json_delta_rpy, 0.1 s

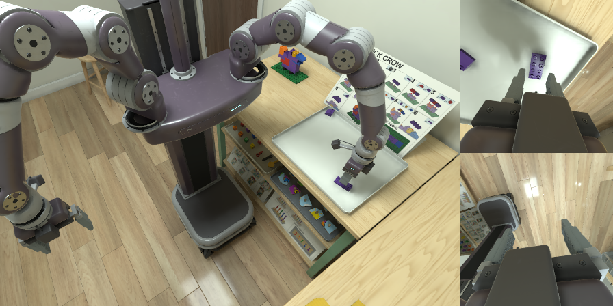R 239 -499 236, 0 0 -100, 0 -100 0, 94. L 475 346 58, -1 0 -100, 22 -98 0, 43. Base. Camera 654 -273 866, -51 32 -80, 55 83 -2

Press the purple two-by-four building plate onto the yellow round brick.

{"left": {"position": {"x": 0.2, "y": -0.2, "z": -3.9}, "rotation": {"roll": 0.1, "pitch": -0.2, "yaw": 0.3}}}
